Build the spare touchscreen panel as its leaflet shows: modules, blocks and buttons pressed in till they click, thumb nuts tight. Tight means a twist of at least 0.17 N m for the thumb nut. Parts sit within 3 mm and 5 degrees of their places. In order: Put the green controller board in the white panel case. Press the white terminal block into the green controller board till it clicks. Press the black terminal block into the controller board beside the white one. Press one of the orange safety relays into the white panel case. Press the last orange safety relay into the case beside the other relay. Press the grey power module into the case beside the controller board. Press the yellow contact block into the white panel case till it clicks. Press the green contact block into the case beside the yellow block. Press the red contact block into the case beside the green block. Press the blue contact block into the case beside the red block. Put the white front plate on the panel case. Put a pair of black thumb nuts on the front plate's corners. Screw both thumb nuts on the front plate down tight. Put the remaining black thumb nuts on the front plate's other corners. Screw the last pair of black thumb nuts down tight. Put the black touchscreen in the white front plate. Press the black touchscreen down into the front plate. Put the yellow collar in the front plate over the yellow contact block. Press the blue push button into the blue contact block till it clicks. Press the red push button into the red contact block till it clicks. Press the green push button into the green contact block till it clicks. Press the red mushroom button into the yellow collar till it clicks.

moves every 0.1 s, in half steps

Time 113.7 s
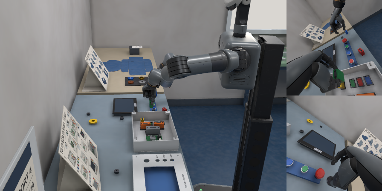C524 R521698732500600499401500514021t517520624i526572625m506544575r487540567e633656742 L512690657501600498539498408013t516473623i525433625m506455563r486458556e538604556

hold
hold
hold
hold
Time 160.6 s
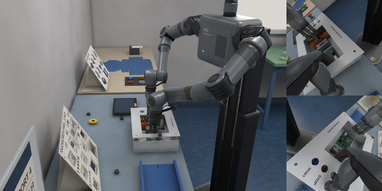C524 R517707655497590543508543410063t517507624i527587625m506587625r484587621e541606727 L521707583503592461508461408064t517493624i527414625m506413624r484413621e578614527

R498512501 L502512499500500500500e497500503
R500510500 L500510497
R500506500
L502502499
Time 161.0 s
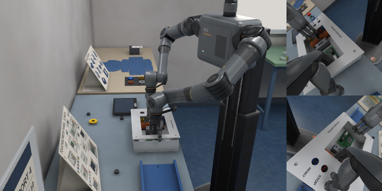C524 R517709655497591542508542410063t517507624i527587625m506587625r484587621e542607727 L521708583503592461508461408064t517493624i527413625m506413624r484413621e577614527

hold
Ri500496501
R497500500
R497506500 L500506497r500501501
R498512501 L502514496
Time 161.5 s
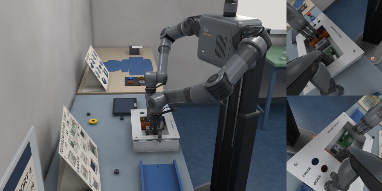C524 R517710655497591542508542410063t517507624i527587625m506587625r484587621e542608727 L521710583503592461508461408064t517493624i527414625m506413624r484413621e577614528

R498516501r500498501 L503516497i500503500
R497516500t500496500i500499500m500504500r500502501 L502514499t500503500i500499500m500497500r500498500
R499512498t500495500i500502500m500505500r500504500 L500512500t500505500i500497500m500495500r500495500
R499508496t500495500i500503500r500504500 L501508504i500496500m500495500r499494499
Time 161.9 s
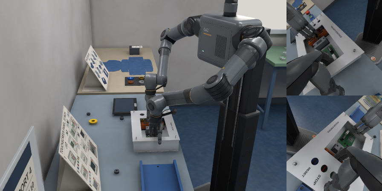C524 R517713655496591542508542410069t516503624i527588625m506591625r484590622e542610726 L521713583503592461508461408070t517496624i527411625m506410624r483409622e577616529

R503504487 L500504513i500497500r500497499
R502500480i500503500r500502500 L501498520
R500494479 L501492520i500499500
R500486482 L500486518
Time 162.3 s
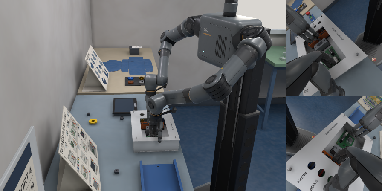C524 R518712651497591542508542410073t516501624i528591625m506592625r483592622e542612724 L521712587504592461508461408074t517498624i528409625m506408624r483408621e576616531

R501472486 L497474513
R502460493 L498460507
R502458496 L501456502
R502462499 L502460499
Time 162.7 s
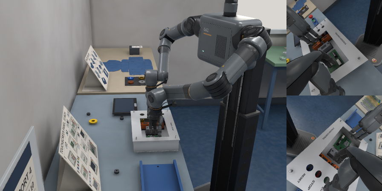C524 R518704650496591542508542410074t516501624i528592625m506592625r483592621e540609725 L521703588503592461508461408074t517498624i528409625m506408624r483408621e576614529

R500470500 L500470500
R500480500 L499482498
R500488500 L500488500
R498492501 L500492500
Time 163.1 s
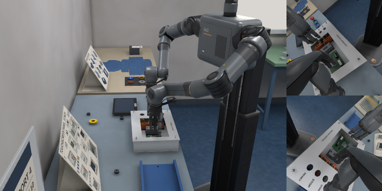C524 R518700650496591542508542410074t516501624i528592625m506592625r483592621e540605727 L521699588503592461508461408074t517498624i528409625m506408624r483408621e576611527

hold
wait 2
Lt500501500i500499500
Lt500504500i500495500m500498500r501507500
Lt500509499i501493500m500493500r503531491
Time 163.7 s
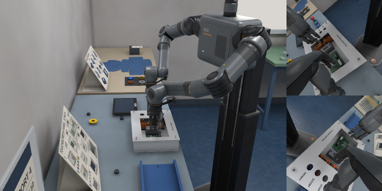C524 R518699650497591542508542410074t516501624i528592625m506592625r483592621e540605727 L521699588503592461508461408078t517501624i528406625m506407624r484412621e576611527

Lt500512498i501491500m500488500r504549468
Lt500511498i501491499m500488500r503541451
Li501493499m500492500
hold
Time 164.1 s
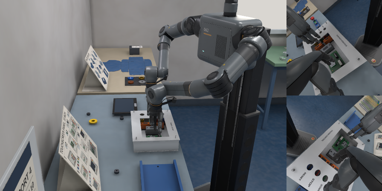C524 R518699650496591542508542410074t516501624i528592625m506592625r483592621e540605727 L521699588503592461508461408096t517513622i529394624m506394625r487460573e576611527

Lr500501493
Lr500500495
Ri500501500
Rt500497500i500505500m500503500r501493499
